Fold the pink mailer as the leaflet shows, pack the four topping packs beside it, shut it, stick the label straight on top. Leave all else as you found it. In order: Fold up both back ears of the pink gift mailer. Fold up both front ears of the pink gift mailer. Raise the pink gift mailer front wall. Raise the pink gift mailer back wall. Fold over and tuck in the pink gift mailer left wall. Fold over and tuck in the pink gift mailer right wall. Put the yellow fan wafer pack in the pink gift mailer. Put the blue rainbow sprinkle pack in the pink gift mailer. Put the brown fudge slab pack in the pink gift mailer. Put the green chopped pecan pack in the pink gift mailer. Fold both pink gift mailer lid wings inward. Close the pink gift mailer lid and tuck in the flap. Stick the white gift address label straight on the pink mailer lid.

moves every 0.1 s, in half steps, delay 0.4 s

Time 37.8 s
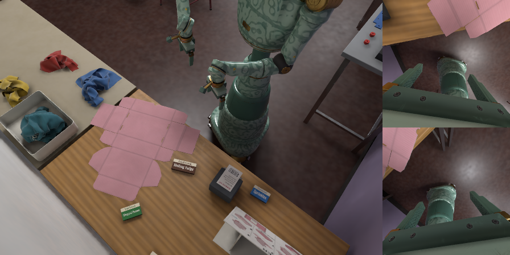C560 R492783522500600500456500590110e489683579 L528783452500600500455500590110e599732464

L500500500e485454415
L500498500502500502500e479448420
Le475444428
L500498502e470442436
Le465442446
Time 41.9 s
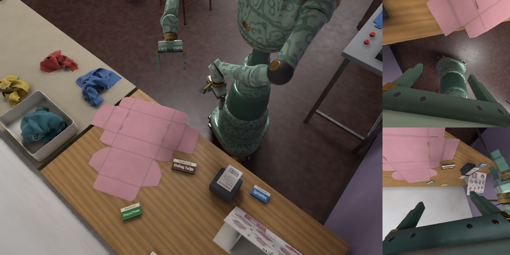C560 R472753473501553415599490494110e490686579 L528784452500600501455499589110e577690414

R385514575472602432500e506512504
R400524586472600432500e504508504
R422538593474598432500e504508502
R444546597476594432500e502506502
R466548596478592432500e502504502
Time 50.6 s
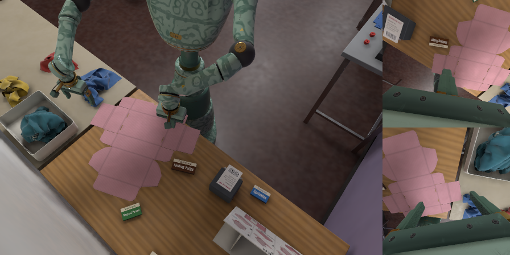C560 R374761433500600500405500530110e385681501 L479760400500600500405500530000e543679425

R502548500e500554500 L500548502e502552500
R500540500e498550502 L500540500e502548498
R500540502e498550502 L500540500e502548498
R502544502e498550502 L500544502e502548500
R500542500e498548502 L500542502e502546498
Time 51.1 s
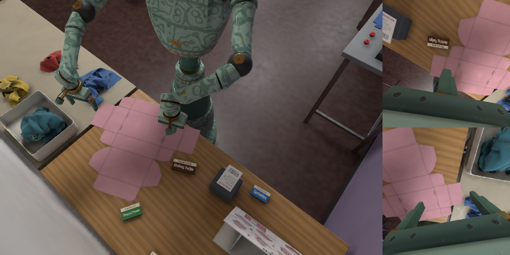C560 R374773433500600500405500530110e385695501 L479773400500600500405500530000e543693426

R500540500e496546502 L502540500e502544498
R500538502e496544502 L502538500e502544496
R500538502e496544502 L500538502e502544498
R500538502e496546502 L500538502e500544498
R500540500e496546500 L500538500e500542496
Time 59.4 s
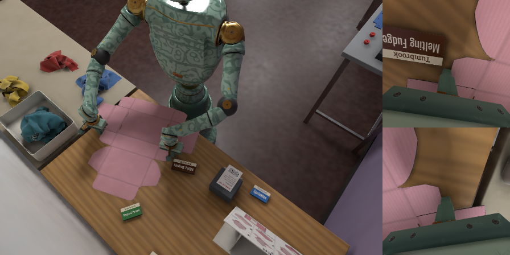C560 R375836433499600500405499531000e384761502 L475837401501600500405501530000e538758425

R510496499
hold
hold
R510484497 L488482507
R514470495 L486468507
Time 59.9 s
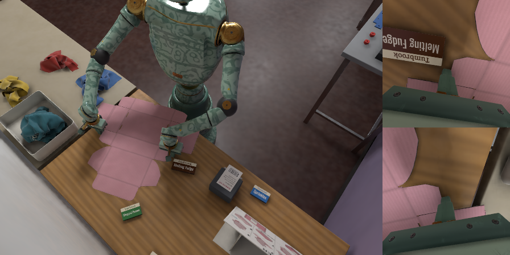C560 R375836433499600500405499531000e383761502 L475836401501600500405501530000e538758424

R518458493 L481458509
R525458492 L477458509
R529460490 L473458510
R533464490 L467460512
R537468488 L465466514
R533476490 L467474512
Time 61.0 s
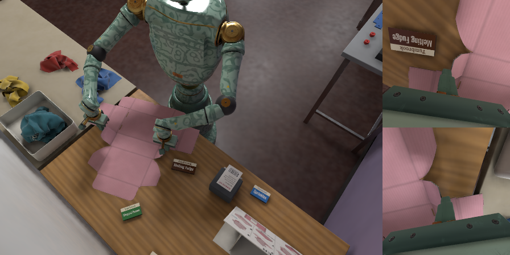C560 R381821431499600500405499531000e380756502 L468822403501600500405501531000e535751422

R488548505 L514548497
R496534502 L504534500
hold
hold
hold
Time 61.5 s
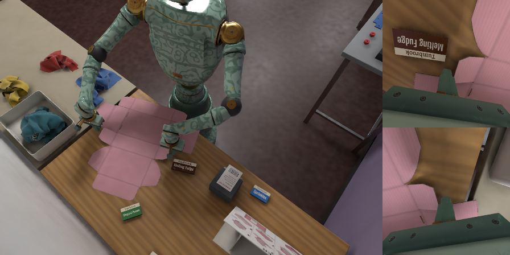C560 R373830434500600500405500531000e380759504 L477830400500600500405500530000e543755423

hold
hold
R516498495 L486498505
R531492492 L473492510
R537476490 L467476514500502500500
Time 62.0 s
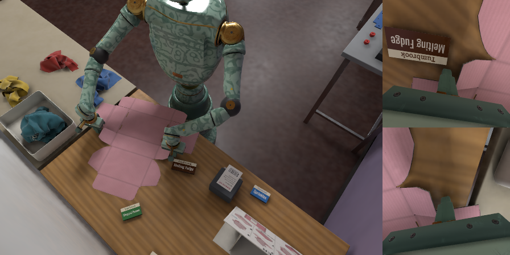C560 R372834434500600500405500531000e382760503 L477835400500600500405500530000e542757424

R533460490 L469460512
R541454487e493482492 L459454515
R551462483 L449460519
R561472480 L438470522
R570484478 L432484524
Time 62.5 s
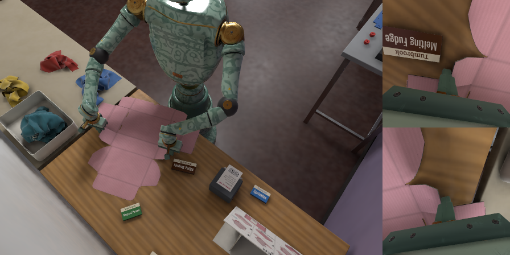C560 R377831433499600500405499531000e382760503 L472832402500600500405500531000e539757424

R572494477 L428496523
R572508477 L428508525
R565528480 L436528524
R553544483 L447544519
R539550488 L463550514
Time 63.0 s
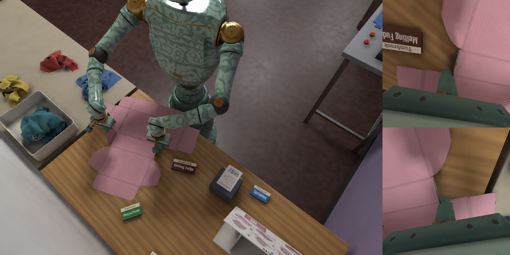C560 R391823428500600500405500531000e383757500 L458823406500600500405500531000e529753423

R524546494 L477544509
R512526497 L490528505
R504504500 L498506502
R492474503 L508474499
R480446507 L520446493e538472464
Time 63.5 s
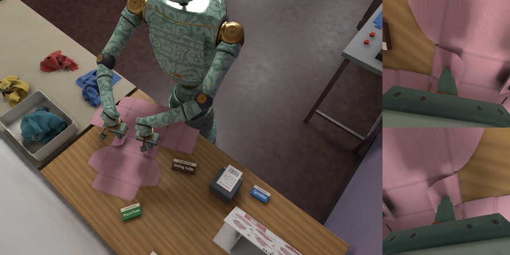C560 R405832423500600500405500531000e392761493 L445832411500600500405500531000e512756431

R469428510 L529428488
R467426512 L535428490
R465428514 L537428488
R463432518 L543434493
R463456548 L559456516
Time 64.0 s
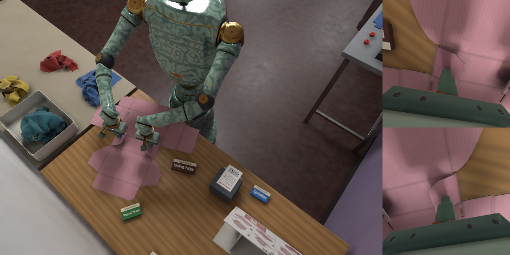C560 R403827424500600500405500531000e391761494 L446827410500600500405500531000e513755430

R465482580 L575482545
R472500600 L582498561
R477504603 L580506569
R485512603 L573512573
R493518604 L567520578
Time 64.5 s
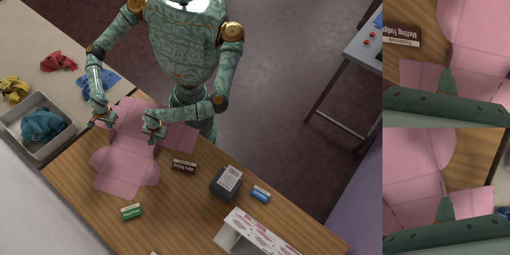C560 R394812431500600499405500531000e380754500 L458813411500600500405500531000e527747422

R499522604 L563522582
R501524602 L563524584
R501526602 L561526584
R501526602 L561526582
R501524602 L559524582
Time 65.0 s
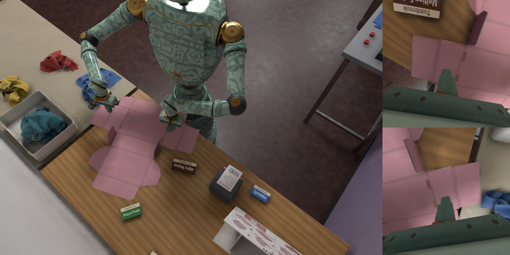C560 R390815457500600499405500531000e368754524 L476816429500600500405500531000e547749420

R502522594 L555522578
R502514560 L537514550
R500504524
R500500502
hold
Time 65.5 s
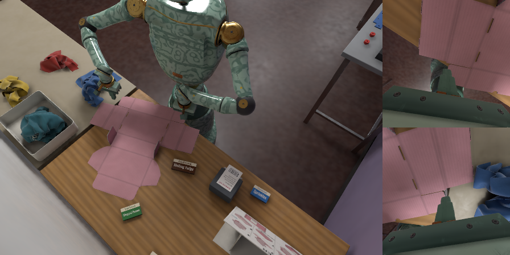C560 R390821483500600499405500531000e363751546 L492822450500600500405500531000e557753423

hold
hold
R500526500 L500526502
R500552500 L500552502
R500560502 L500560502
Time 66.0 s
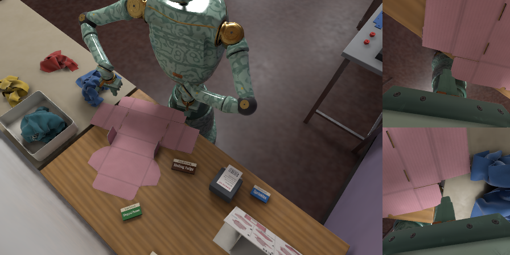C560 R390823488500600500405500531000e362749553 L495823455500600500405500531000e559755424

R500548502 L500548500
R502534502 L500534502
R500522500 L500524502
R504514498 L496514502
R508510497 L492508501
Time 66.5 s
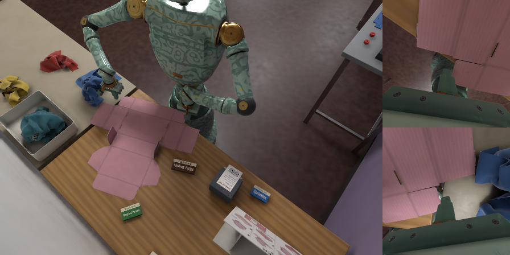C560 R390832489500600500405500531000e364752552 L495833455501600500405500531000e559760427

R516508495 L486504503
R524508494 L484502505
R524508494 L488500503
R518508495
L498498500500498502500
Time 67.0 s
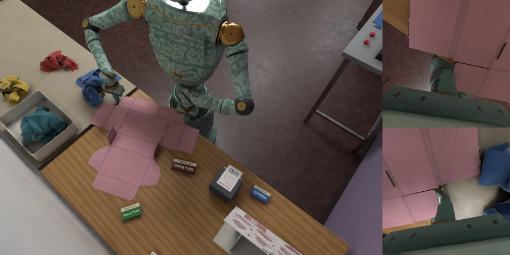C560 R390836489499600500405499531000e365755551 L493838455500600500405500531000e558763429

hold
hold
R516502495 L498494502
R518498495 L498490502
R516498495 L496490502
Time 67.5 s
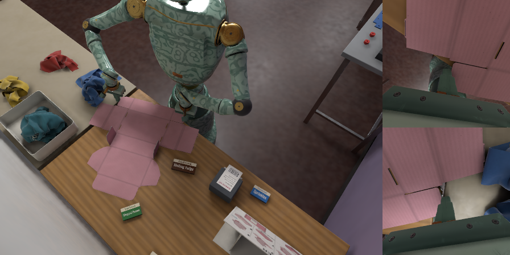C560 R391836488498600501405498531000e365756550 L492838456500600500405500531000e556764429

hold
hold
hold
R514484497 L492484503
R516468497 L488468505
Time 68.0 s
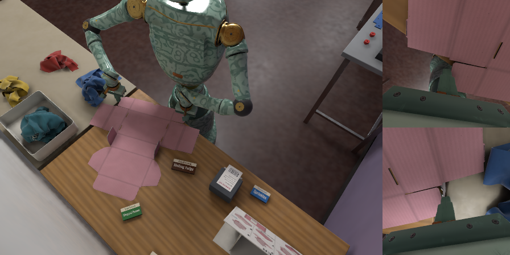C560 R392836488498600501405498531000e365756549 L492837456501600500405501530000e556763428

R520458495 L484458507
R522458493 L479458509
R527460492 L475460508
R533464490 L471462510
R537466488 L467466512
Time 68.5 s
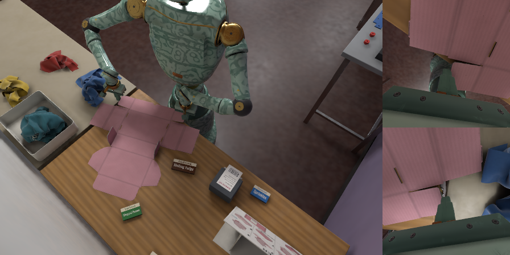C560 R393832488498600500405498531000e365755550 L491833456501600499405501530000e556762427

R533474488 L471474510
R502498498 L504498500
R467522510 L539520488
R453534517 L553534483
R457538515 L545538487
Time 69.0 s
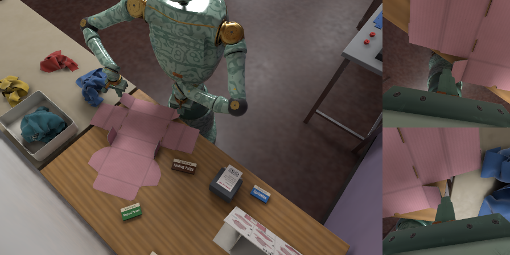C560 R398822486499600500405499531000e364753547 L486822458501600499405501530000e549757424

R473546510 L527546492
R488550505 L512550495
R496534502 L504534498
L502512500
hold
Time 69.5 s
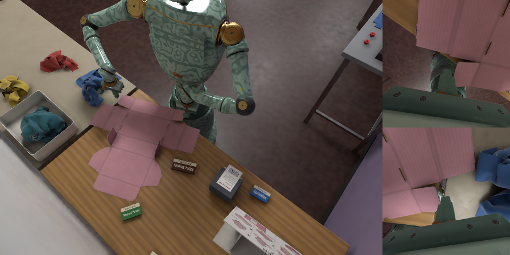C560 R391829488500600500405500531000e363752551 L494829455500600500405500531000e558759426

hold
hold
hold
R514498493500498500500 L486498507
R527492484500496500500 L471494514500498500500
R531476484 L467478514
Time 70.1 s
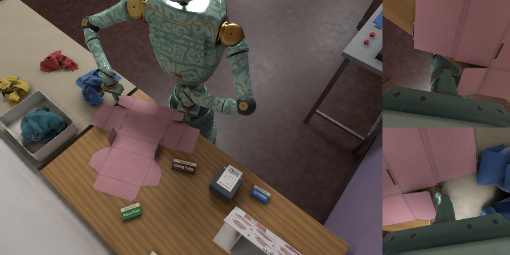C560 R390834489500600500405500531000e364754552 L495835455500600500405500531000e560762428

R531460488 L471460510
R541456487 L463454514
R553460483 L453458515
R563470480 L441468520
R570484478 L432480522
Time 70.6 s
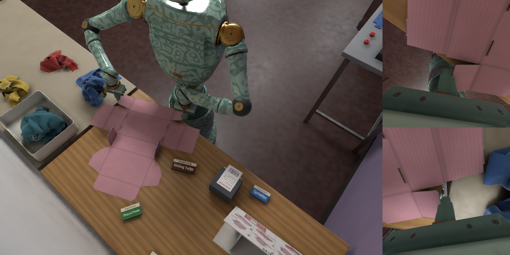C560 R394831486500600500404500530000e365755549 L490832457500600500404500530000e555762427

R574498479 L428494521
R574510479 L428510523
R565530482 L436530522
R553546485 L447546517
R537552490 L463552512
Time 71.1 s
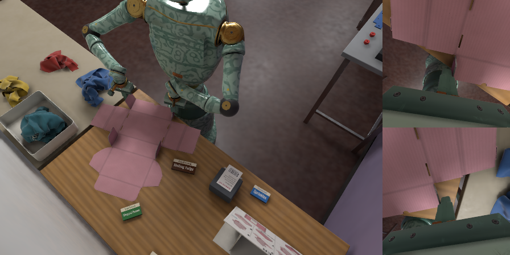C560 R408823482500600500404500529000e366757541 L476824461500600500405500530000e540759425

R524548494 L478546507e490534527
R512530497 L492528503
R504506500 L500510502
R494478502 L508484499
R484448507 L520452495
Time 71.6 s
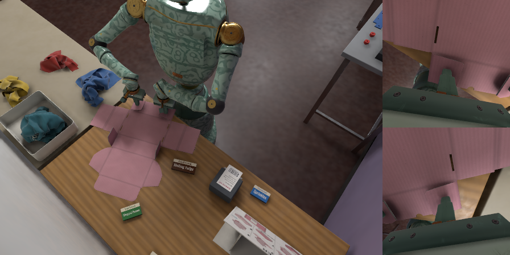C560 R422833478500600500404500529000e373767531 L462833465501600500405501530000e526765431

R471426508 L529428492
R469424512 L535424492
R463426512 L537428490
R463432512500498500510 L535434488500502500510
R475456508500484500500 L513456485500514500500
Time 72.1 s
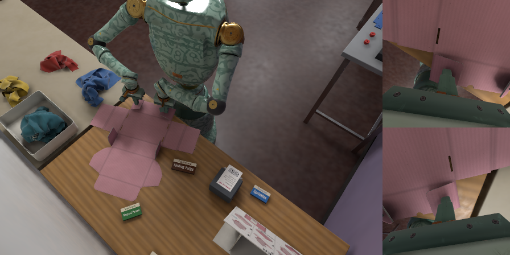C560 R420827478500600500404500529000e373766531 L464828465500600500405500530000e527765431

R490482503500470498508 L489482483500526502509
R496498502500462498500 L473498482500534504500
R498500502498460500509 L469500482498536506510
R498498502496460500500 L469500482498536506500e495514508
R500498502496460498509 L471500484498536506510
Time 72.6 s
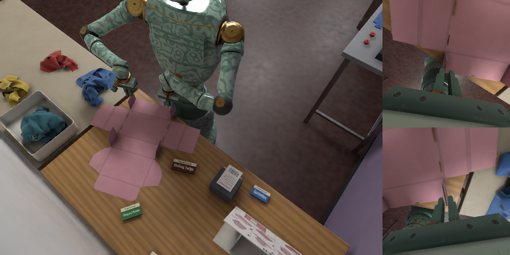C560 R413812480500600499403500522017e365755535 L470813462499600500407499536019e532754423

R498498500498460498500 L471500484498536506500
R498498500498460500509 L471500484500536506509
R498498502498462500500 L471500484500536506500
R500500502498462498508 L471498482498536506510
R500500502498460498500 L469500482498536506500
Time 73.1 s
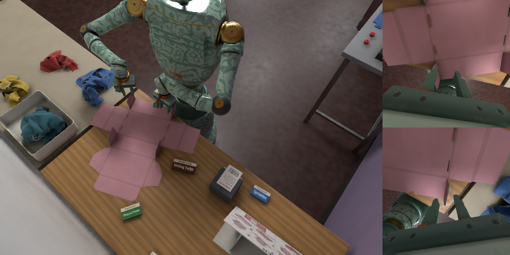C560 R412812481503600497401502487036e365755538 L462813457494600500423495564039e531756425

R500498502496460500509 L469500484499536508509
R500498502496462500500 L469502484497536508500
R500498502498462498509 L469504484498536506509
R498498502498462498500 L467506486498536506500
R498498502496460498509 L467508486496536506508
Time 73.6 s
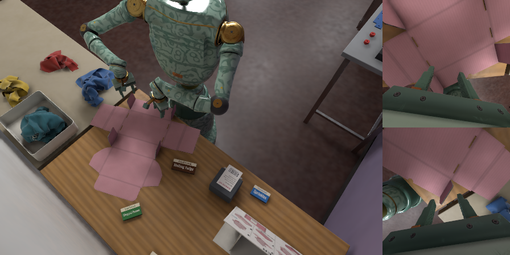C560 R412812481505600497412503452061e365754539 L454813452489599502448492585067e529757426

R500498502496460500500 L465512486495536508500
R500498502498462500509 L463514486495534508508
R500500502498462500500 L461518485493534508500
R498500502498460498508 L461520485493536508508
R498498502498460498500 L461518487493536508500
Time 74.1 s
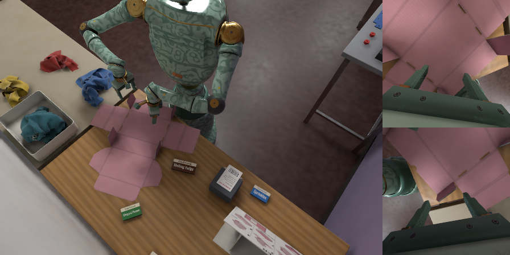C560 R411812481508600496434502425080e364754541 L446815448484599504479492597084e525759428

R500498502498464498500 L463518488493536508508
R500498500498478500500 L463518486493534508500
R500500500498492500500 L465518488495532508500
L476510492496520506500
L492502497498508502500
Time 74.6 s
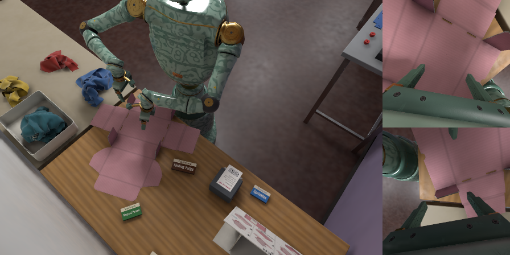C560 R411812481510599497464501407097e364753542 L435820445480598506511496599108e519762431

L500498500
hold
L500504500
L502522500
R502504500 L504544500
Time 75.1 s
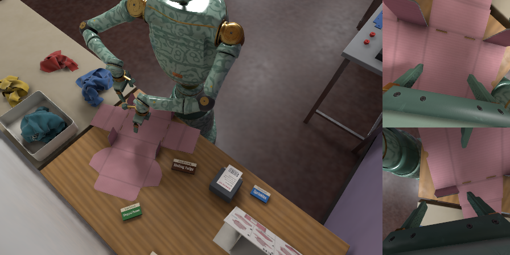C560 R411812481510599497471500404097e364753542 L430823442477597507529500596108e514763434

R502530498 L504552502
R502558496 L504548502
R500568496 L504536500
R500560496 L504526500
R501536492 L502518502
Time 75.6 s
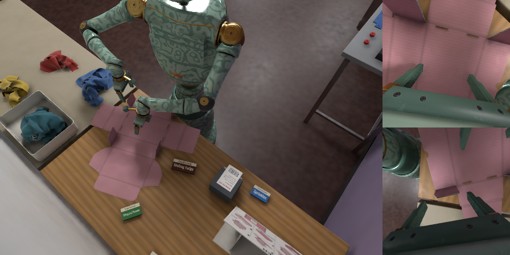C560 R411812481510599497471500404097e364753542 L430829442477597507529500596108e514765436

R499512488 L502522504
R493488482 L502524506
R492474475
R490466469
R486462461500500500484
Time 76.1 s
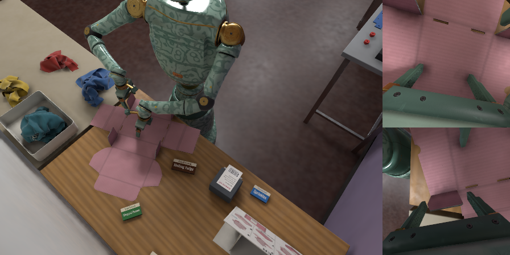C560 R412826480510599497471500404097e367760542 L430835442477597508529499596107e514768438

R483462455496500502500
R481464451492502503467
R482476445488502503500
R480490441488502503500
R482500445
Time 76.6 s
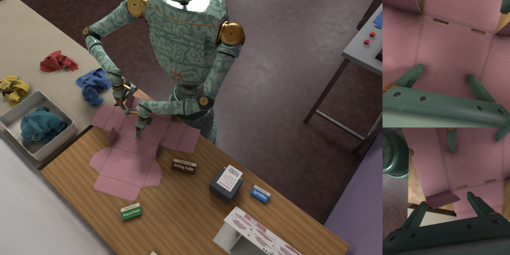C560 R410819474511599498471501404085e367758537 L430835442477597508529499596107e514768439

R481508451494500504500
R485514457
R486516465
R491514477
hold
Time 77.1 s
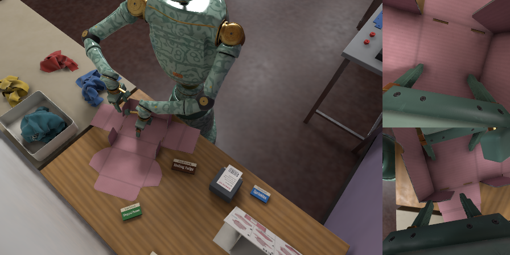C560 R406814461509599492470495405064e367757530 L430835442477597508529499596107e514768438

hold
hold
L504500502
L504472500
L502434500496500498500
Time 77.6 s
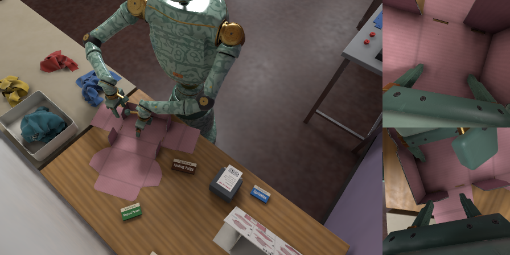C560 R404816455508599491470494405064e369759525 L430835442477597508529499596107e514768438

L504406504496500494500
L503404510497500492500
L503416516499500492500
L508442531498500494500
L513468545
L517490551
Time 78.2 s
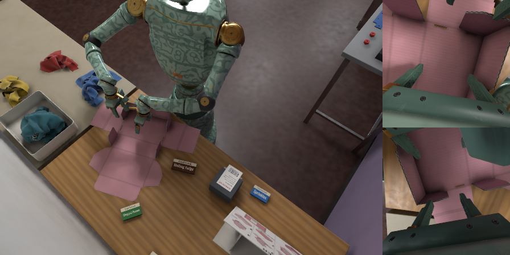C560 R404816455508599491470494405063e369759526 L431824443479598506529500596108e515763434

L513508545
L508538529
L503564512502500498500
L502582502
L500588498504502498500
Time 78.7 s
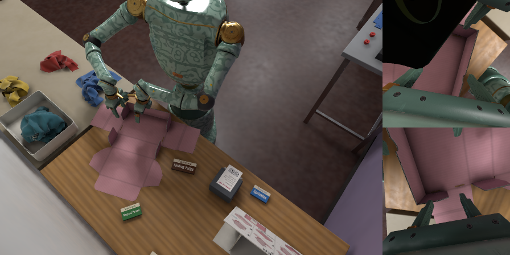C560 R404816455508599491470493405064e369759526 L434811452483598504529501596108e514757431

L500578498
L500562498502500500500
L500542498
L498528498500500500495
L498520496
